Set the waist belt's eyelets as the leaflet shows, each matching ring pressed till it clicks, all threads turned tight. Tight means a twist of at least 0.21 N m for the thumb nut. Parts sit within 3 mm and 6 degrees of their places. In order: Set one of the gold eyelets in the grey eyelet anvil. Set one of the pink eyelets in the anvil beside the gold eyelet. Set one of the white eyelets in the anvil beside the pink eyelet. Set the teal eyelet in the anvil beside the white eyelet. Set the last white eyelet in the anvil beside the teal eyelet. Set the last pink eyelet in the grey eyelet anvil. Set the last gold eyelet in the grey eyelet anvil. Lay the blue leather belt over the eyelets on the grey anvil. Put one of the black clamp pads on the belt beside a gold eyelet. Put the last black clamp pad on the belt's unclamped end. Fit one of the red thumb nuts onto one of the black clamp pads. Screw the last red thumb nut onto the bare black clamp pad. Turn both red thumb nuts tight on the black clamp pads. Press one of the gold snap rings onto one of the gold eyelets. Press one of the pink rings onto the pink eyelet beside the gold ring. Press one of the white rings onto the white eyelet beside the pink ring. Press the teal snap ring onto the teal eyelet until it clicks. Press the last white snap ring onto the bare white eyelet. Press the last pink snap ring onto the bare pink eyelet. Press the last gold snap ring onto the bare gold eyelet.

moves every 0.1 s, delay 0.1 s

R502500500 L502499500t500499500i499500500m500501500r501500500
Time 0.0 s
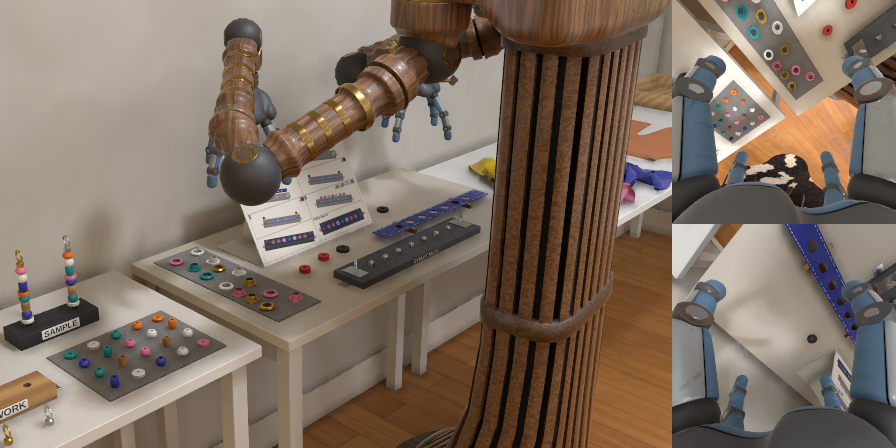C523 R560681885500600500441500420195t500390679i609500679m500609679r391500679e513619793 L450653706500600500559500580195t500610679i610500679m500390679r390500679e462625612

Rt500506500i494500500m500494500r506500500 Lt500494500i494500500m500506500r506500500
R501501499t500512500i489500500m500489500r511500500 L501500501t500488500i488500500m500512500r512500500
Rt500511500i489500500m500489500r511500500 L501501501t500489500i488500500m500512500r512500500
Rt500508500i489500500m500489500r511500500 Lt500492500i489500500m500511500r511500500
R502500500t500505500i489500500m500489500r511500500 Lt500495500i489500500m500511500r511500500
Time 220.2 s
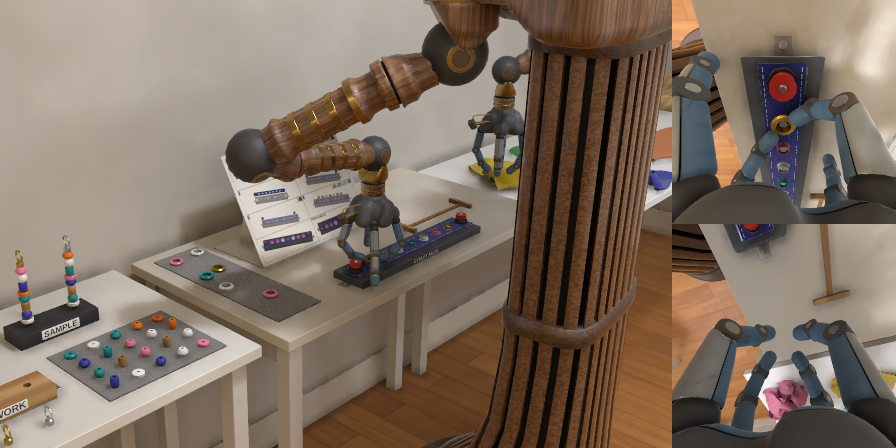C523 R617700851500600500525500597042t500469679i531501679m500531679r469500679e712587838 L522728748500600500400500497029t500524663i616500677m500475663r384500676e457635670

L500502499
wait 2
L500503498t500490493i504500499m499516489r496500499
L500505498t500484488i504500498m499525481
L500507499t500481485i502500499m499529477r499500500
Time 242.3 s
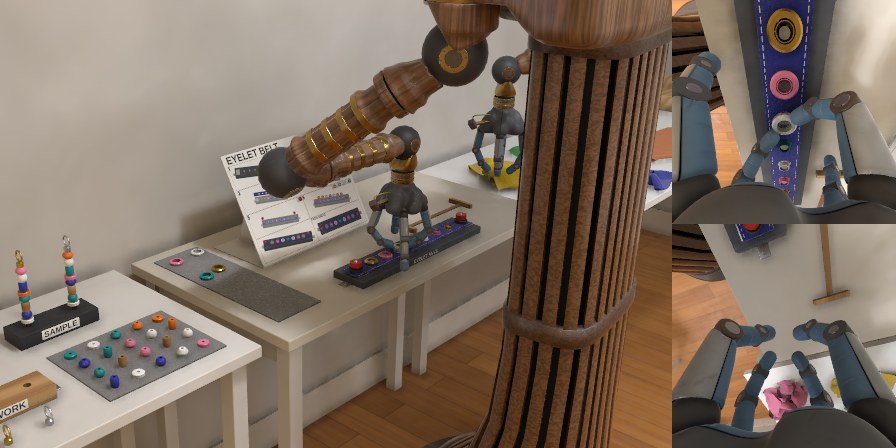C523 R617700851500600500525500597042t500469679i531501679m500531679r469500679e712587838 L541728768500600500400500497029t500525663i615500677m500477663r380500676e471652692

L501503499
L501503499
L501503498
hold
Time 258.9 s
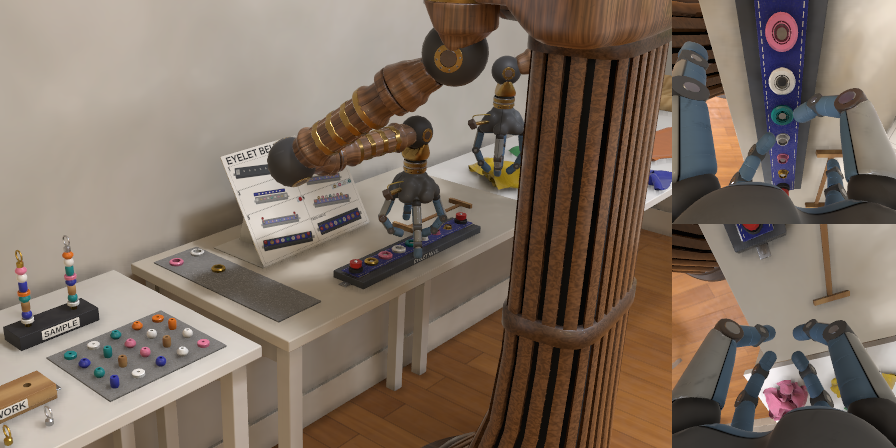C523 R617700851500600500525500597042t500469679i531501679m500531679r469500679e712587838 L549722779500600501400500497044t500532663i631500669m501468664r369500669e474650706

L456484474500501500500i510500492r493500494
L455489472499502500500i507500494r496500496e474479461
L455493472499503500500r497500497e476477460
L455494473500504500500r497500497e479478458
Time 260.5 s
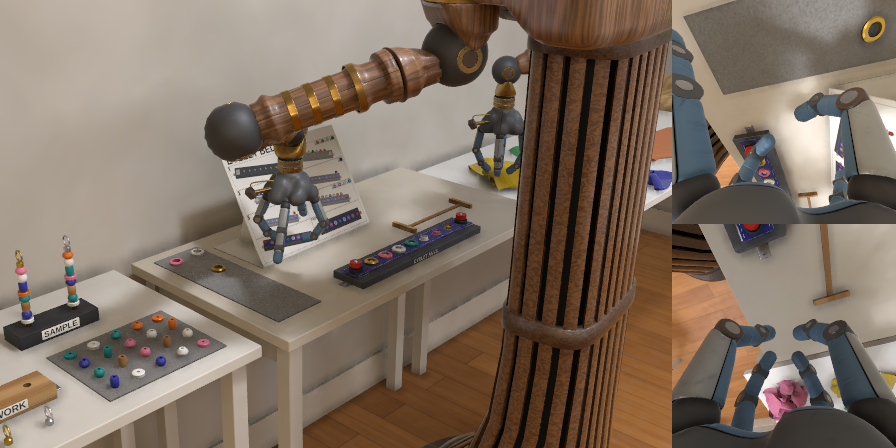C523 R617700851500600500525500597042t500469679i531501679m500531679r469500679e712587837 L470709734500600500402500517045t500533663i644500659m500467663r354500657e452612634

L452496478500504501500
L451496480500504501500
L450496483500504500500
L449495488500504500500
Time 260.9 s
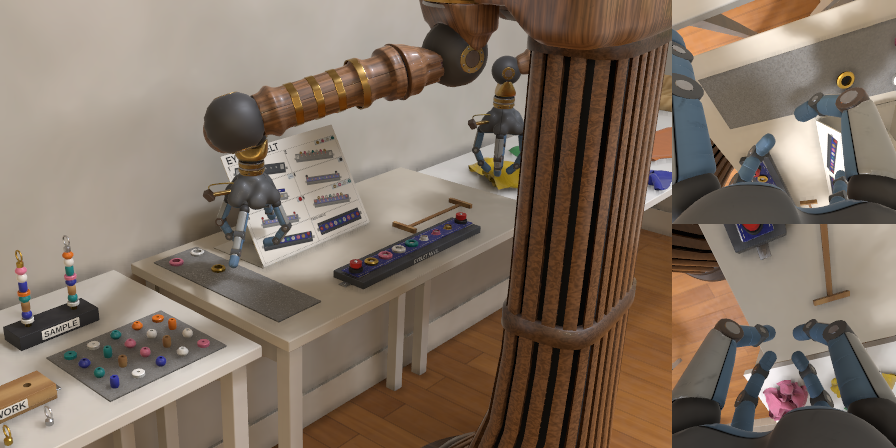C523 R617700851500600500525500597042t500469679i531501679m500531679r469500679e712587837 L448708724500600500403500524045t500533663i644500659m500467663r354500657e454605625

L450495498500503501500e494491510
L452496509500503501500e490493522
L456497523500504501500e488499533
L463500534500504501500e487504543
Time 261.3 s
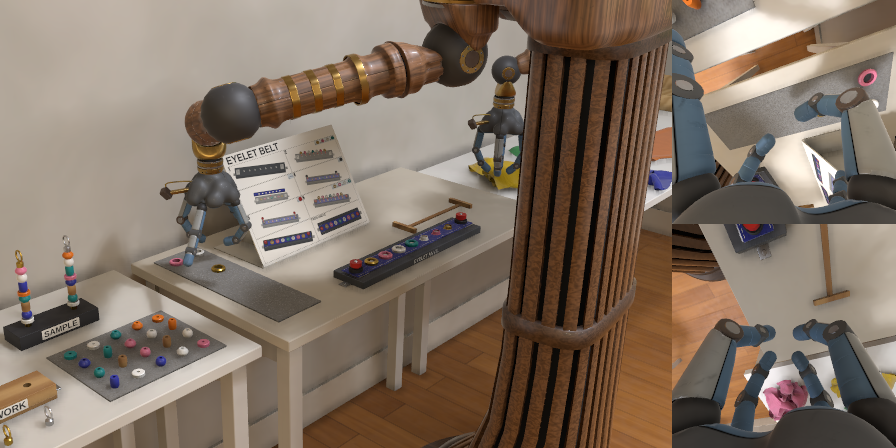C523 R617700850500600500525500597042t500469679i531501679m500531679r469500679e712587837 L428706723501600500404501529045t500533663i644500659m500467663r354500657e452602629

L472505542500504501500e488507549
L479508546500504502500e491510551
L486511548500503502500e494512553
L492514549501502501500e497513553
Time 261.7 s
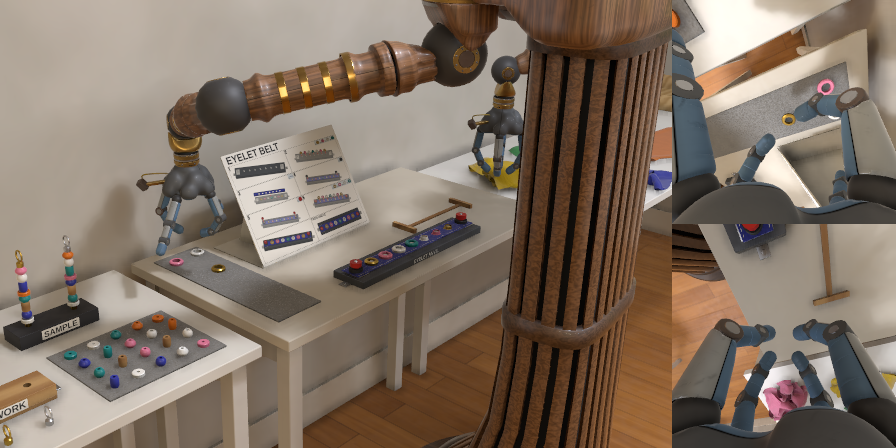C523 R617700851500600500525500597042t500469679i531501679m500531679r469500679e712587837 L411708741501600500407501536045t500533663i644500659m500467663r354500657e447604649

L496519549e501516553
L498523546e504517554
L501527538
L504529529
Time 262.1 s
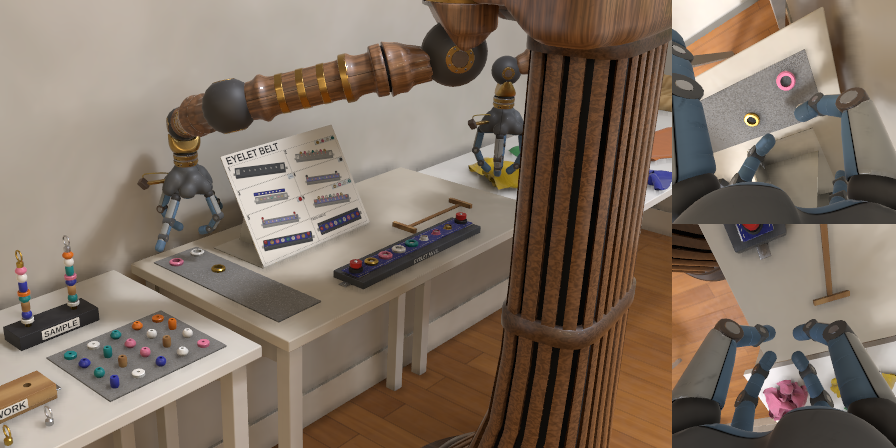C523 R617700851500600500525500597042t500469679i531501679m500531679r469500679e712587837 L408716763502600500407501537045t500533663i644500659m500467663r354500657e447610673

L505525518
L504518509
L503509503
hold
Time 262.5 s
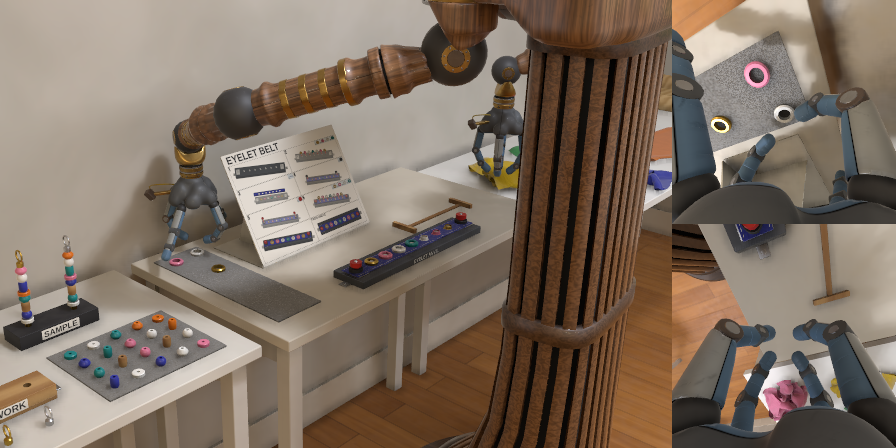C523 R617700851500600500525500597042t500469679i531501679m500531679r469500679e712587837 L409727772501600500407501537045t500533663i644500659m500467663r354500657e450618684

hold
hold
hold
L501504499
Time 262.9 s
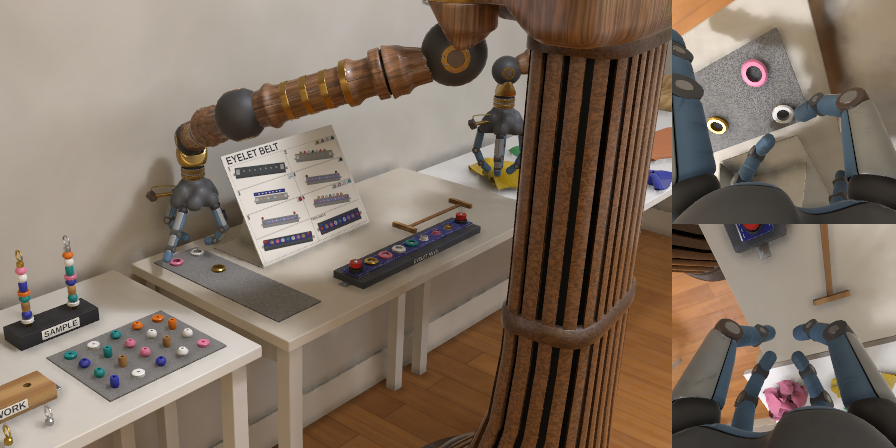C523 R617700851500600500525500597042t500469679i531501679m500531679r469500679e712587837 L409727773500600500407500537045t500533663i644500659m500467663r354500657e450618684

L502509498500501501500
L502512498
L500512499500500500500
L500510499
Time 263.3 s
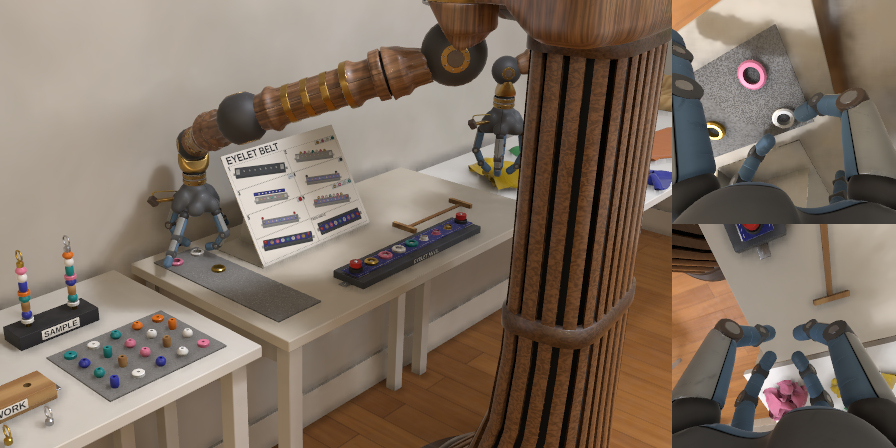C523 R617700851500600500525500597042t500469679i531501679m500531679r469500679e712587837 L410732773500600500408500538045t500533663i644500659m500467663r354500657e451620685

L500507498t500499499i502500498m500502500
L501505498t500497499m500505500
L501503499
Lm500505500e500499506
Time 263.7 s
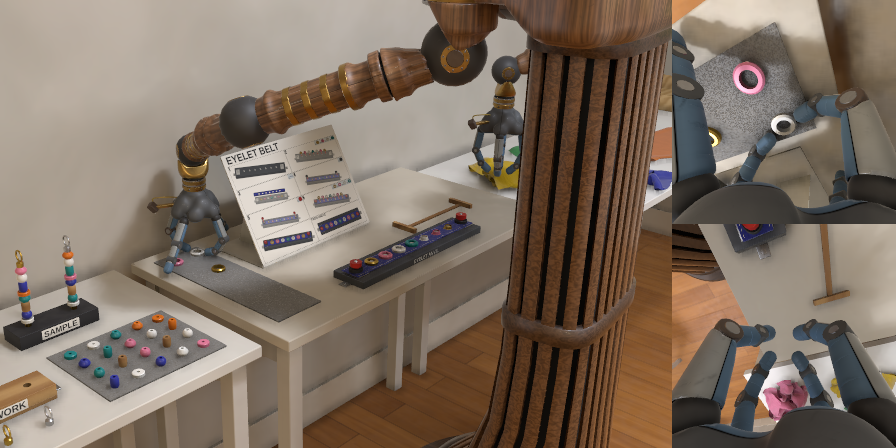C523 R617700851500600500525500597042t500469679i531501679m500531679r469500679e712587837 L410735773500600500407500538041t500531663i643500660m500470663r354500657e452622687

Lt500495500m500505500
Lm500505500
Lt500495500m500505500
Lt500501500m500501500
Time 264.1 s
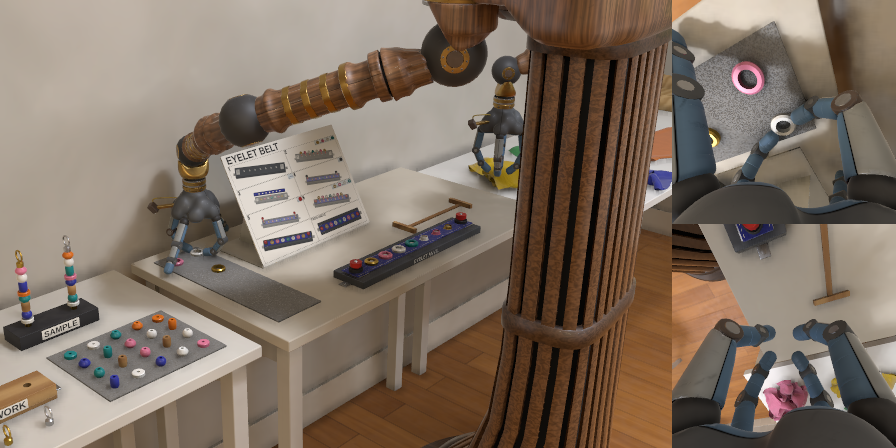C523 R617700851500600500525500597042t500469679i531501679m500531679r469500679e712587837 L410735773500600500407500538031t500526663i643500660m500476663r354500657e452622687

Lt500499498i502500498m500504497r502500502
L500499498t500498498i499500501m500505496r507500506
L499492498t500496498i497500502r507500506
L498483497i497500503m500504498r508500506
L496475493i496500503r507500506
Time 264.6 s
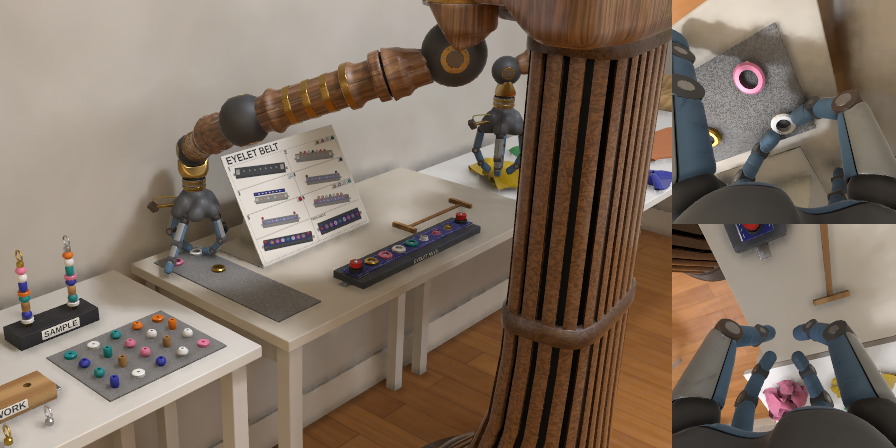C523 R617700851500600500525500597042t500469679i531501679m500531679r469500679e712587837 L409734773500600500407500538029t500526662i641500662m500477662r359500662e452621686

L495471487t500496498i493500505m500505497r508500506
L495473474t500495497i492500506m500507496r508500505e491483476
L494478459i492500506r503500502
L496484450t500494497i492500505m500508496r498500499
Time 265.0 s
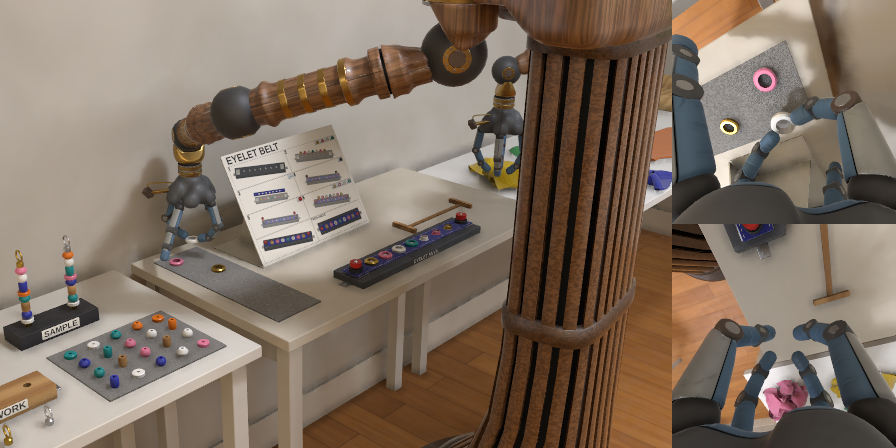C523 R617700851500600500525500597042t500469679i531501679m500531679r469500679e712587837 L407723767499600500407499538029t500526662i634500667m500477662r370500671e448614677

L500488447
L507486449500499499500i496500502m500509495r498500499e500488453
L515482452499498499500i495500503
L522477457499498499500i494500503
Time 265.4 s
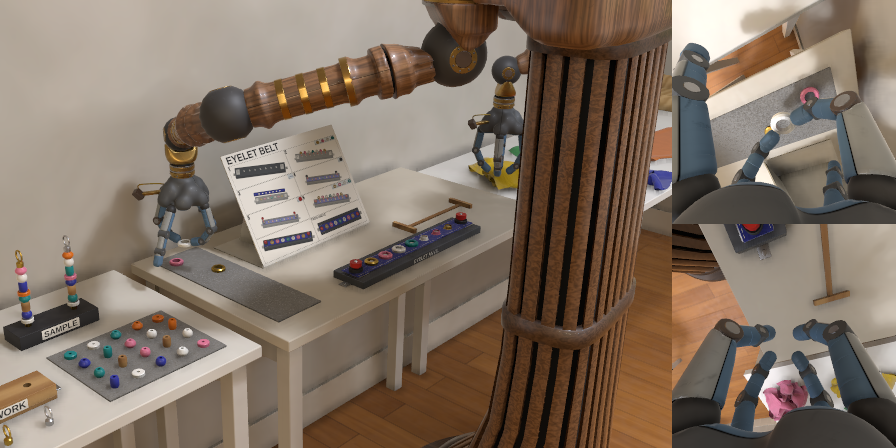C523 R617700851500600500525500597042t500469679i531501679m500531679r469500679e712587837 L407716745499600501407499537029t500525663i626500672m500477663r369500670e447609654

L526475461500497499500e506483457
L531473465
L536473470499498499500t500494496i496500502r499500499
L542477479499498499500
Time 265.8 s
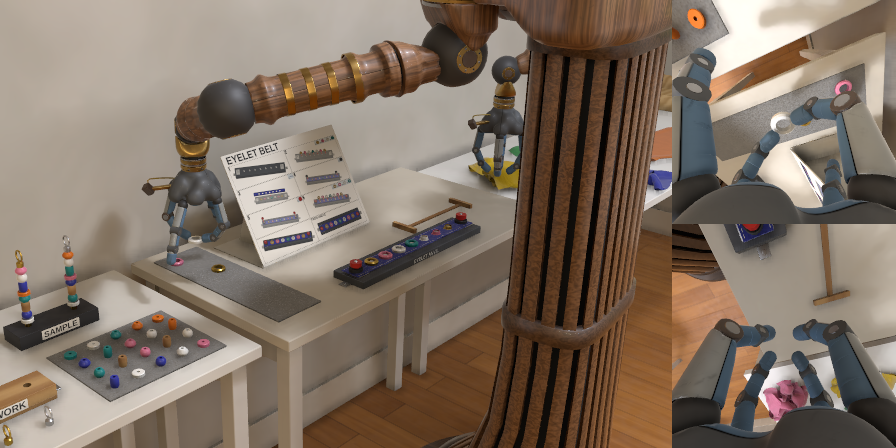C523 R617700851500600500526500597042t500469679i531501679m500531679r469500679e712587837 L418705727499600501406499534029t500525663i620500675m500477663r372500672e450601632

L547483489500498499500e506489481
L551490501500498499500
L552495510499498498500
L551501518499498498500
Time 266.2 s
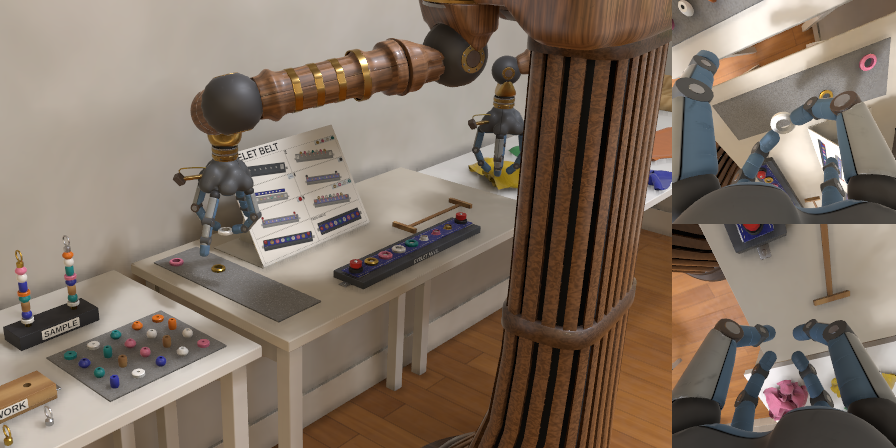C523 R617700850500600500525500597042t500469679i531501679m500531679r469500679e712587837 L438697721498600501405498531029t500525663i617500677m500477663r375500674e454597622

L548505522500498499500
L547507524500498499500e492513528
L547508526500498499500
L546508526500498499500
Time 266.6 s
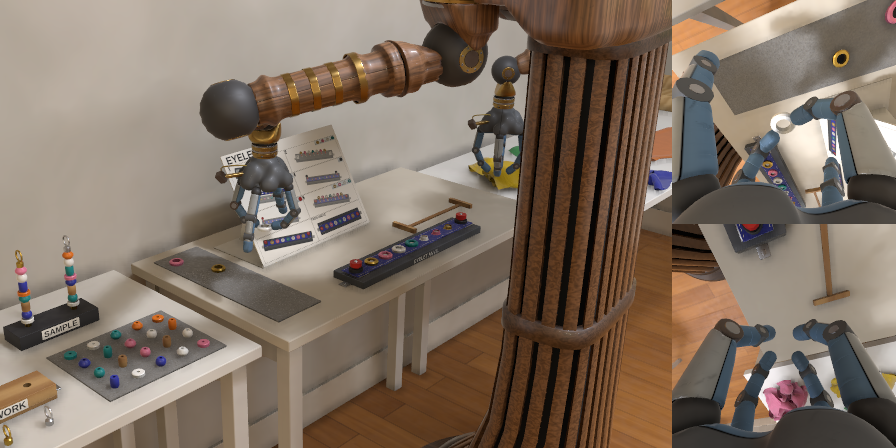C523 R617700851500600500525500597042t500469679i531501679m500531679r469500679e712587838 L460699731500600500404500528029t500525663i617500677m500477663r376500674e451601631

L546509526500498499500
L546509526500498500500
L546509526
L545508525501498500500
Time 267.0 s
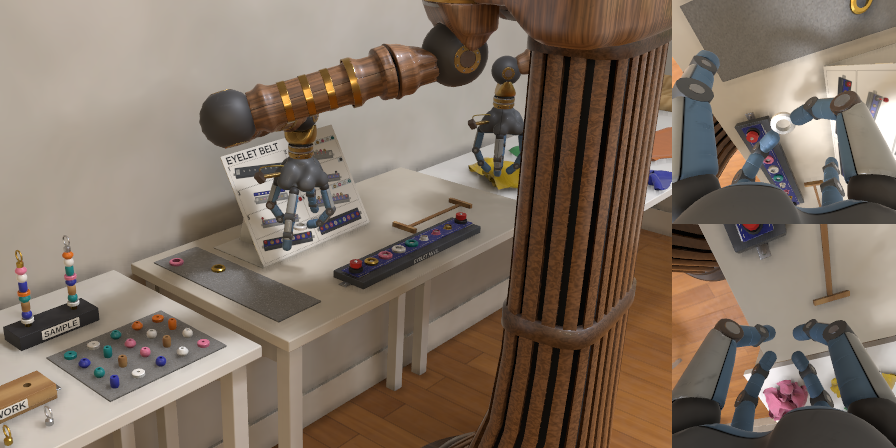C523 R617700851500600500525500597042t500469679i531501679m500531679r469500679e712587838 L481703743500600500403500524029t500525663i617500677m500477663r376500674e449611647

L545508525501498500500
L546508525500498500500
L546508526500498499500
L545509526501498499500
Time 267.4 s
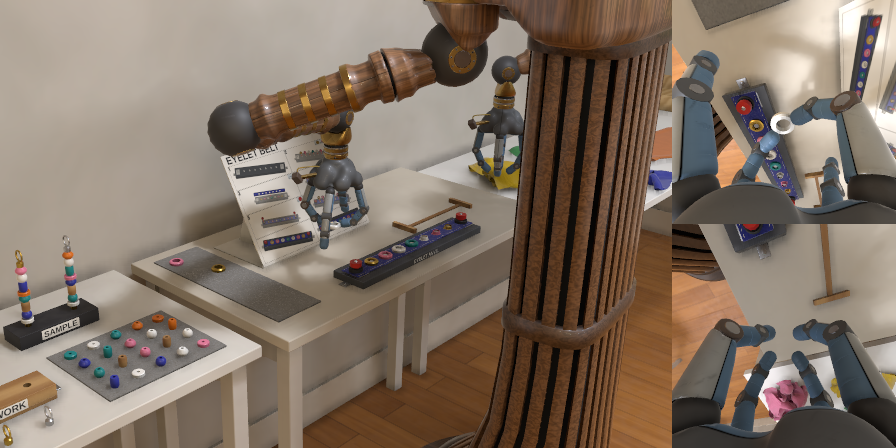C523 R617700851500600500525500597042t500469679i531501679m500531679r469500679e712587838 L501707755499600499402499521029t500525663i617500677m500477663r376500674e450621666

L545509525501498500500e513519548
L545508525501498500500
L546508526500498500500
L545508525500498500500
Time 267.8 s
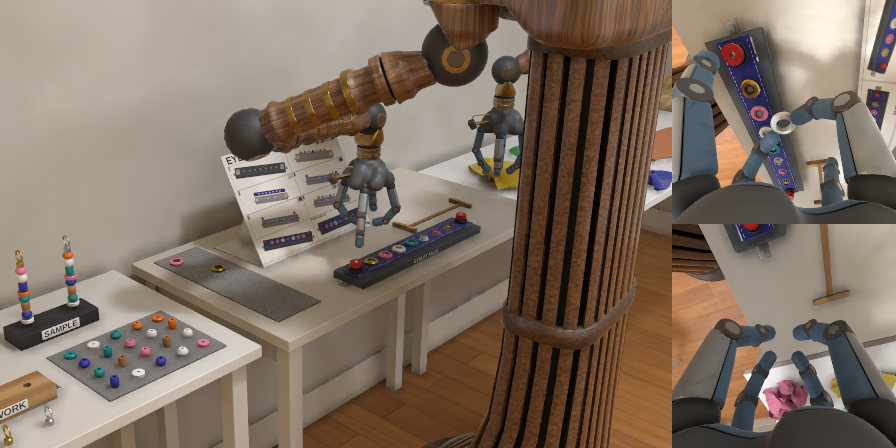C523 R617700851500600500525500597042t500469679i531501679m500531679r469500679e712587838 L519711765500600500402500518029t500525663i617500677m500477663r376500674e456630687

L545508525501498500500
L545509525501498500500
L544510524501498500500
L540510522
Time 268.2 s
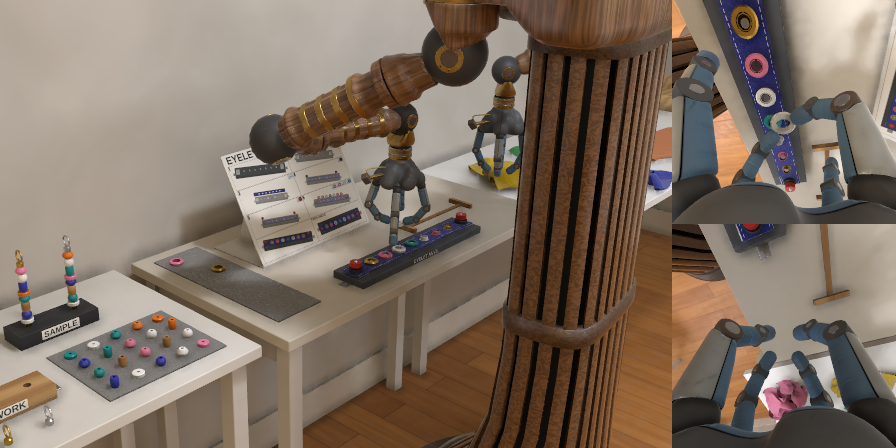C523 R617700851500600500525500597042t500469679i531501679m500531679r469500679e712587838 L539715777499600499401500515029t500525663i617500677m500477663r376500674e467638708

L535510519501499499500
L527512512501499499500
L517514506
L507512500e505503503
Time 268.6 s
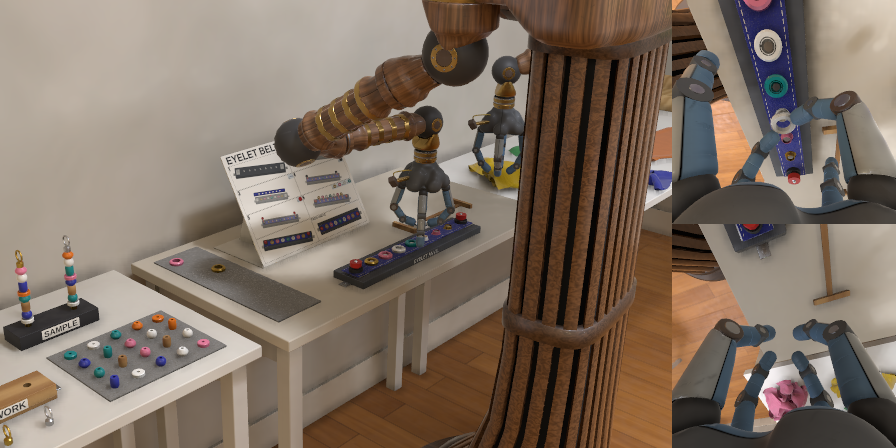C523 R617700851500600500525500597042t500469679i531501679m500531679r469500679e712587838 L558721788500600499401500512029t500525663i617500677m500477663r376500674e479644721

L500509496t500495496i499500500m500507496
L497504496m500506497
L499501497t500497498i501500499m500503499
Li505500498m500503498r493500495
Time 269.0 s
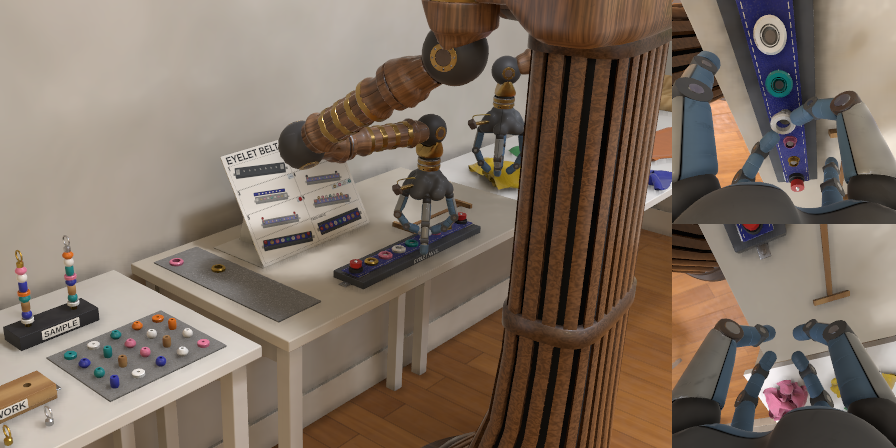C523 R617700851500600500525500597042t500469679i531501679m500531679r469500679e712587838 L559725787500600499401500513029t500525662i616500677m500476663r376500674e480645721

Li507500497r491500494
Li506500497m500504497
Li504500497
hold
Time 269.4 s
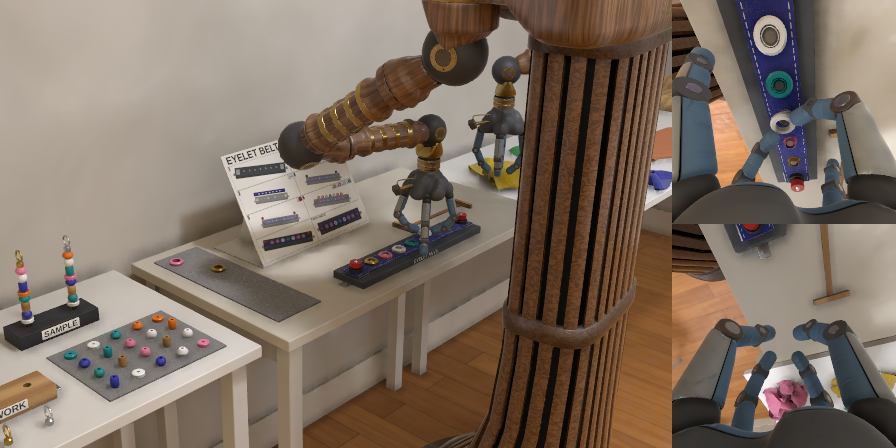C523 R617700851500600500525500597042t500469679i531501679m500531679r469500679e712587838 L559725787500600500401500513029t500525662i622500674m500476663r371500671e480645721

Li503500499r496500497
hold
hold
hold
Li501500499r496500497
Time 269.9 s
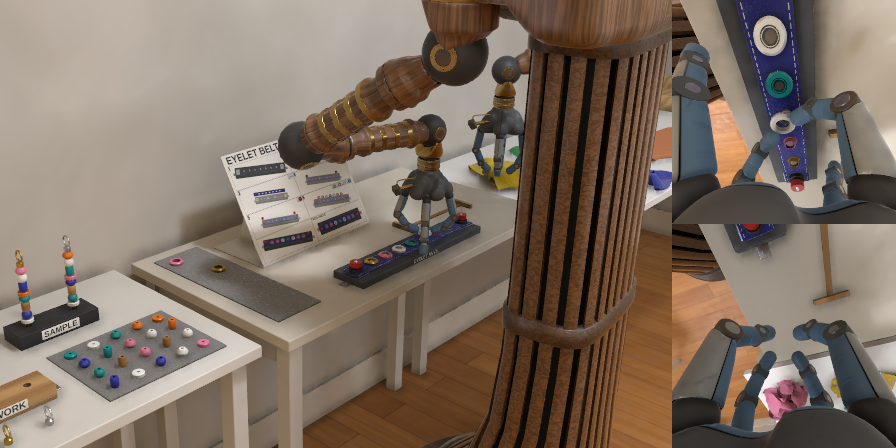C523 R617700851500600500525500597042t500469679i531501679m500531679r469500679e712587838 L559725787500600500401500513029t500525662i627500672m500476663r369500670e480645721

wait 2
L500502501i499500500
L500505502
L500505501
L500504500
L500504499
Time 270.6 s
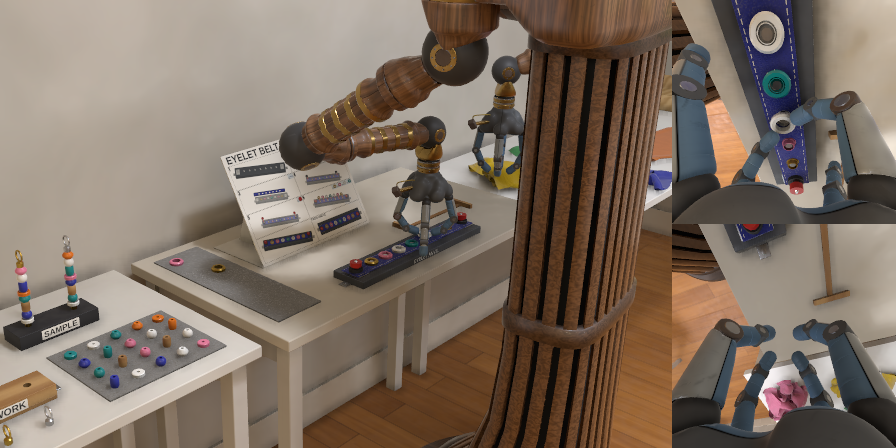C523 R617700851500600500525500597042t500469679i531501679m500531679r469500679e712587838 L559727788500600499401500513029t500525662i626500672m500476663r369500670e480646721

L500503498
L500502498
L500503499
L501503499
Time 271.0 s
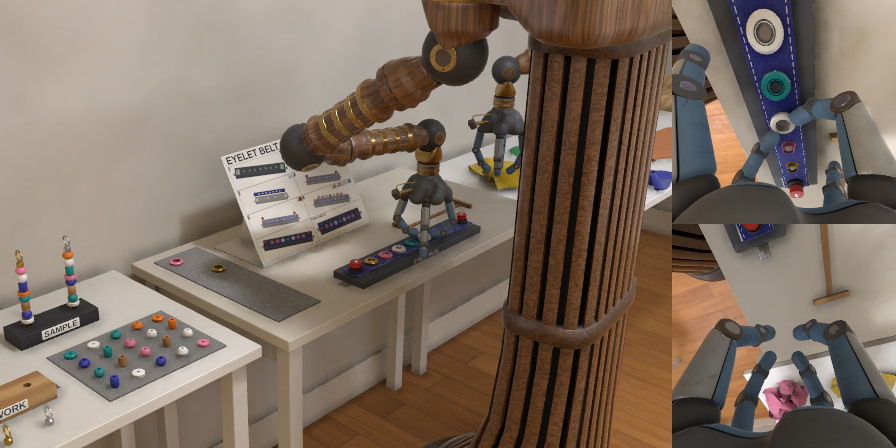C523 R617700851500600500525500597042t500469679i531501679m500531679r469500679e712587838 L559729788500600500401500513029t500525662i626500672m500476663r369500670e481647721

L501503499m500505498
Li498500501m500505497r498500498
Lt500496498i495500503m500506497r499500500
Li493500504m500507497r501500500
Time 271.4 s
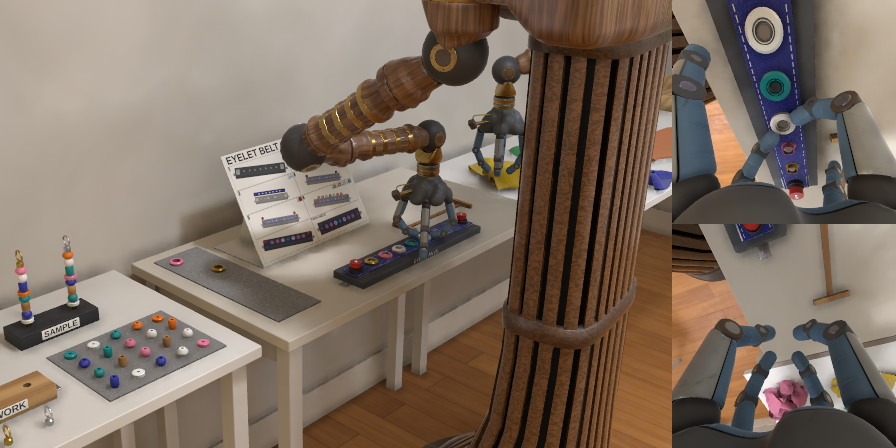C523 R617700851500600500525500597042t500469679i531501679m500531679r469500679e712587838 L559729789500600500401500513029t500525662i625500672m500476662r370500670e481647721

Lt500495497i494500503m500508496
Lt500493496i498500501m500512494r502500501
L500504498t500487491i502500499m500520486r504500502
L500506498t500481486i501500499m500528478r506500503
L500508498i499500500m499529478r506500503
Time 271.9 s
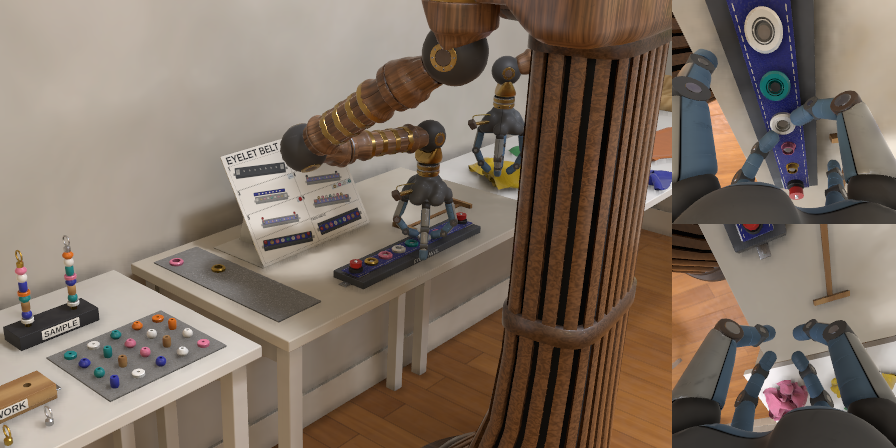C523 R617700851500600500525500597042t500469679i531501679m500531679r469500679e712587838 L559729789500600500401500513029t500525662i619500675m500476662r372500671e481647721

L500509498i497500501r507500503
L501510498i497500502m499529478r507500503
L501511498r506500503
L501512498
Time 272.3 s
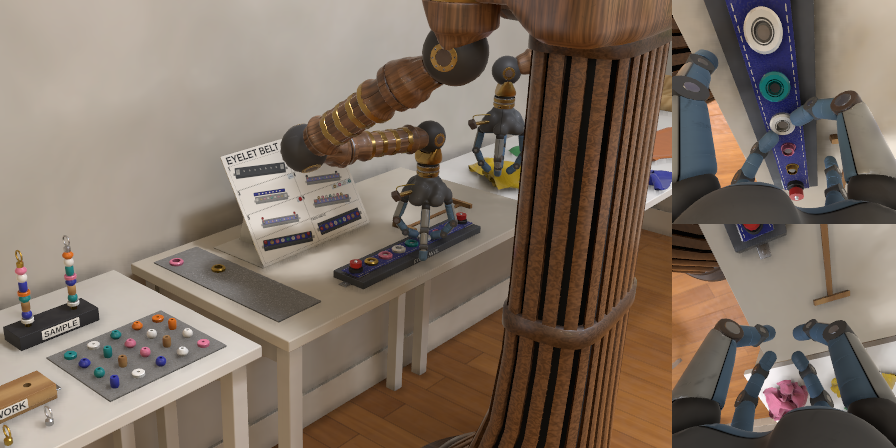C523 R617700851500600500525500597042t500469679i531501679m500531679r469500679e712587838 L559730789500600500401500513030t500525661i618500676m501476662r381500675e481647721

R500499499
L500512498
L500511498
L500507498
L500503498
L501500498
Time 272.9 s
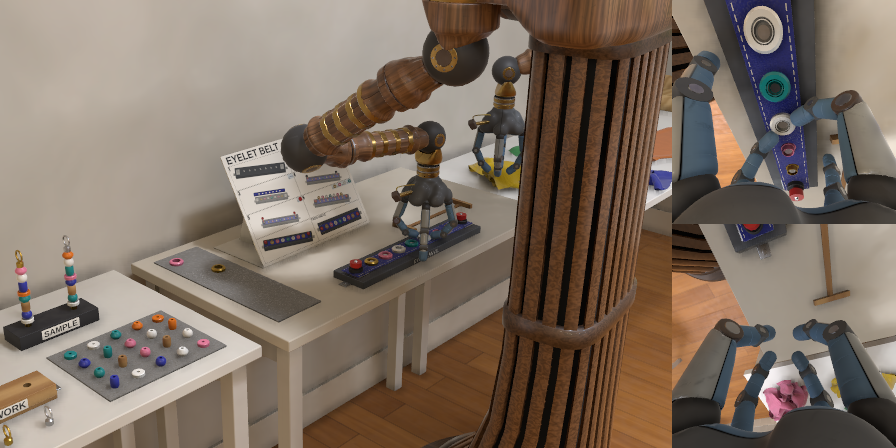C523 R617700851500600500525500597042t500469679i531501679m500531679r469500679e712587838 L559730789500600500401500513030t500525661i616500677m501476661r384500677e481647721

L501498498
L501498498
Lt500482487i498500500m500527478r501500500
Lt500485489i496500501m500523483r504500502
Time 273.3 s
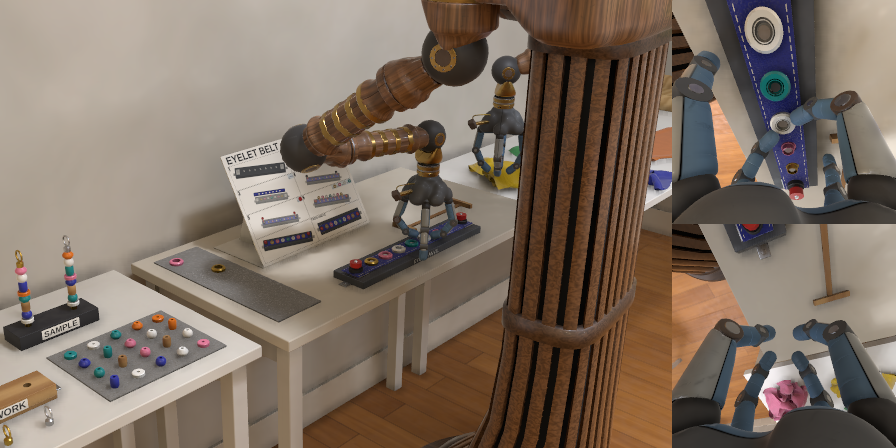C523 R617700851500600500525500597042t500469679i531501679m500531679r469500679e712587838 L559729789500600500401500513029t500525662i616500677m500477663r384500677e481647721

Lt500489492i494500502m500517488r506500503
Lt500492495i498500501m500512492r503500501
L500498498t500497498i501500500m500504497r499500499
Lt500501500i503500499m500499500r496500498
hold
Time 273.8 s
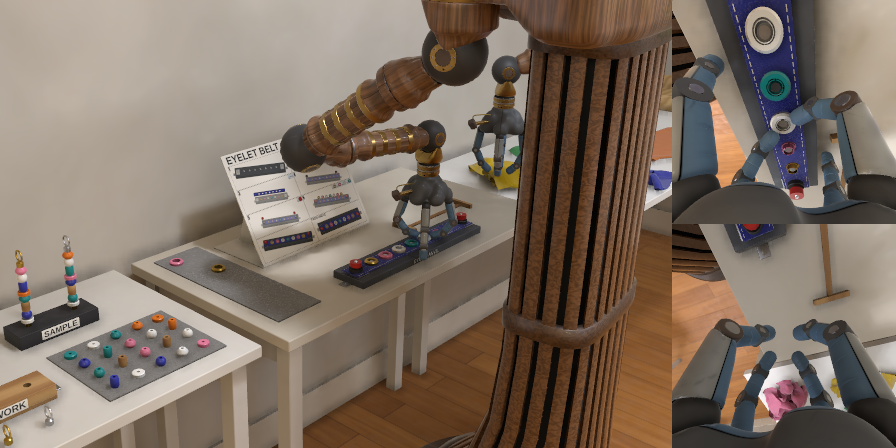C523 R617700851500600500525500597042t500469679i531501679m500531679r469500679e712587838 L559729788500600500401500513029t500525663i612500678m500477663r388500679e481647721

Lt500502500m500498500
L500499499t500505500i508500496m500494500r492500496
L500497499t500507500i519500490m500491500r483500491
L499485499t500505500i520500489m500493500r483500491
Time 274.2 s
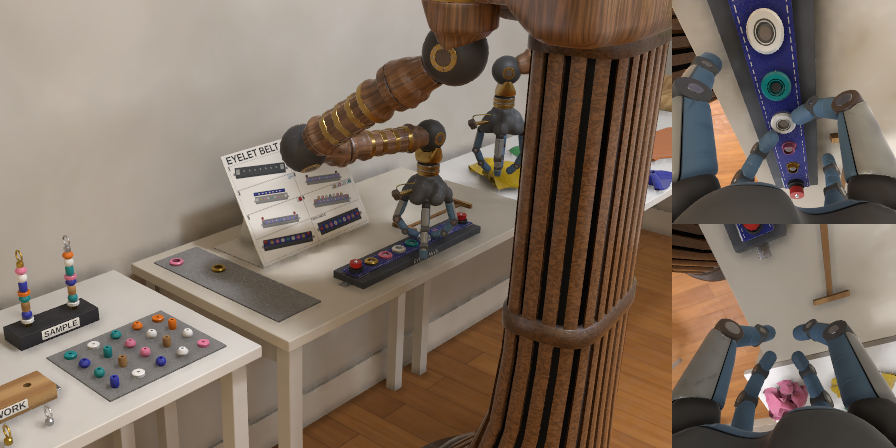C523 R617700851500600500525500597042t500469679i531501679m500531679r469500679e712587838 L559729788500600500401500513034t500528663i615500677m500474663r384500677e481647721

L496471498i519500488r484500490
L483464496i514500489r485500489
L471463493i510500492r488500491e476479489
L463466491i506500495r492500493e473477483
